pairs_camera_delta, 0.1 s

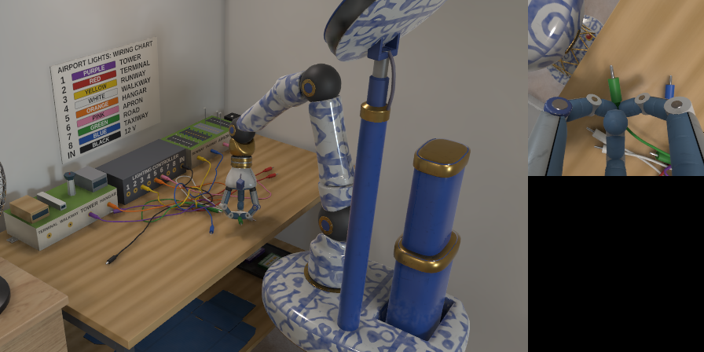R -67 121 1754, -3 99 16, -87 -10 48, 11, tips 0 -8 131, 10 7 131, 18 -10 96. Base. Camera 960, 4 -89 -46

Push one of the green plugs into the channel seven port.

position x=-11 y=-5 z=-2 rotation rx=-1.3 ry=+18.9 rz=+10.1 grip=-3 thumb thumb_x=+0 thumb_y=+3 thumb_z=-2 index index_x=-2 index_y=-3 index_z=-2 middle middle_x=+0 middle_y=+0 middle_z=+0 | base forward=+0 left=+0 turn_left=+0.0
